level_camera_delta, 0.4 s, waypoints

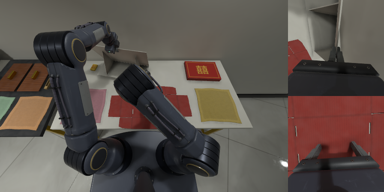R 58 757 356, -2 92 38, 100 0 5, 100. L -185 503 655, 10 87 48, 17 -49 85, 3. Base. Head 0 60. Camera 775, 0 87 50, 100 0 0

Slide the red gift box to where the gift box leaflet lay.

R501505498499500500501 L526509527501484500501 E500500
